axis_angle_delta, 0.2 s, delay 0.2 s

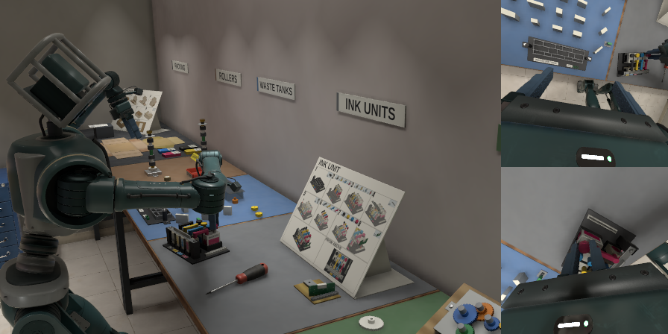R 461 2 83, 0 0 -100, -59 -81 0, 20. L 316 387 319, 33 -16 -93, -2 -99 16, 110. Base. Camera -49 -1510 703, 38 89 -27, 92 -40 -4

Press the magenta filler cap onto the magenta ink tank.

right position: 0.0 0.0 -0.8; gripper: 0.9
left position: 0.0 0.0 0.0
base: 0.0 0.0 0.0
